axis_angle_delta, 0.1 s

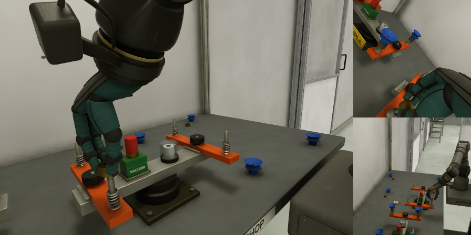R 287 436 144, 0 0 -100, 98 18 0, 15, tips 13 24 105, 18 51 105, 3 52 105. Base. Camera 58 506 247, 76 -61 -23, -63 -77 -6

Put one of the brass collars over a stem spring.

position: 0.5 -0.3 -0.7; rotation: 0.13 -0.68 -0.73 0.1; gripper: 0.0; thumb: 0.0 0.5 -0.1; index: 0.0 -0.2 -0.1; middle: 0.0 -0.3 -0.1
